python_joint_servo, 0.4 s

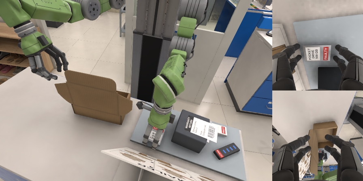R joints 14 7 67 38 141 153 -69, 556 -217 197, 0 41 -91, -100 0 0, 40, tips 18 -28 146, 18 28 146, -18 28 147, -18 -28 147. L joints 0 19 10 74 134 129 127, 556 198 28, 0 0 -100, -99 12 0, 97, tips 18 56 146, 18 -57 147, -18 -56 147, -18 56 147. Torso joints 810. Base. Camera 915 211 573, -70 -21 -68, -34 94 6
right.servo_j([0.250, 0.114, 1.163, 0.655, 2.465, 2.673, -1.200])
right.gripper.move(0.040)
right.move_thumb(0.018, -0.028, 0.146)
right.move_index(0.018, 0.028, 0.146)
right.move_middle(-0.018, 0.028, 0.147)
right.move_ring(-0.018, -0.028, 0.147)
left.servo_j([0.001, 0.326, 0.181, 1.293, 2.335, 2.250, 2.209])
left.gripper.move(0.097)
left.move_thumb(0.018, 0.056, 0.146)
left.move_index(0.018, -0.057, 0.147)
left.move_middle(-0.018, -0.056, 0.147)
left.move_ring(-0.018, 0.056, 0.147)
torso.move(0.810)
base.move(0.000, 0.000, 0.000)

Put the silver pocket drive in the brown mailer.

right.move_middle(-0.018, 0.027, 0.147)
left.gripper.move(0.086)
left.move_thumb(0.018, 0.052, 0.146)
left.move_index(0.018, -0.050, 0.147)
left.move_middle(-0.018, -0.050, 0.147)
left.move_ring(-0.018, 0.047, 0.146)
